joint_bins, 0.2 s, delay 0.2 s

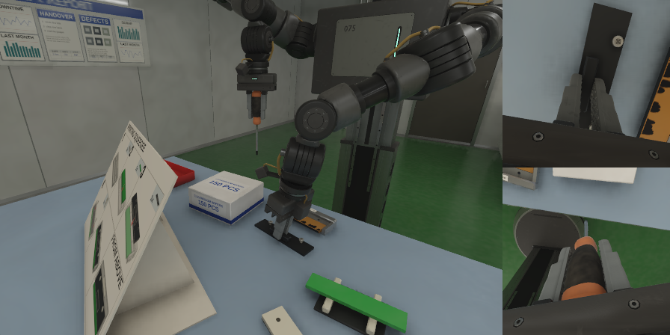R joints 122 33 -124 137 -60 8 -12, 386 -235 257, 0 0 -100, 34 -94 -1, 29. L joints 79 -6 -118 53 -51 15 55, 573 -24 22, -4 -22 -97, -98 17 0, 12. Torso joints 803. Base. Camera 1035 232 392, -75 -56 -36, -60 80 0

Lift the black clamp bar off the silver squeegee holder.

128 128 128 128 128 128 128 1 128 128 128 128 128 128 128 75 128 128 128 128
